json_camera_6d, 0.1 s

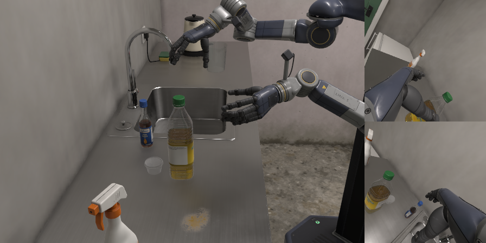R 26 -198 1249, -21 90 38, -92 -5 -39, 96, tips 15 -12 123, 21 106 124, 4 106 125, -12 107 121, -28 103 103. L 134 -59 1059, -95 7 31, 24 -47 85, 96, tips 15 12 123, 21 -106 124, 3 -107 126, -12 -107 122, -28 -104 102. Camera 729, -4 -88 -47
{"right": {"position": [0.026, -0.198, 1.249], "rotation": [0.333, 0.436, -0.836, -0.919, -0.051, -0.392], "gripper": 0.096, "thumb": [0.015, -0.012, 0.123], "index": [0.021, 0.106, 0.124], "middle": [0.004, 0.106, 0.125], "ring": [-0.012, 0.107, 0.121], "little": [-0.028, 0.103, 0.103]}, "left": {"position": [0.134, -0.059, 1.059], "rotation": [-0.209, -0.879, -0.428, 0.244, -0.471, 0.848], "gripper": 0.096, "thumb": [0.015, 0.012, 0.123], "index": [0.021, -0.106, 0.124], "middle": [0.003, -0.107, 0.126], "ring": [-0.012, -0.107, 0.122], "little": [-0.028, -0.104, 0.102]}}

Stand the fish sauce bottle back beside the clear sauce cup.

{"right": {"position": [0.024, -0.195, 1.251], "rotation": [0.319, 0.418, -0.850, -0.922, -0.069, -0.380], "gripper": 0.096, "thumb": [0.015, -0.009, 0.123], "index": [0.021, 0.103, 0.125], "middle": [0.004, 0.105, 0.125], "ring": [-0.012, 0.105, 0.121], "little": [-0.028, 0.103, 0.103]}, "left": {"position": [0.138, -0.060, 1.057], "rotation": [-0.209, -0.879, -0.428, 0.244, -0.471, 0.848], "gripper": 0.096, "thumb": [0.015, 0.012, 0.123], "index": [0.021, -0.106, 0.125], "middle": [0.004, -0.107, 0.126], "ring": [-0.012, -0.107, 0.122], "little": [-0.028, -0.105, 0.102]}}
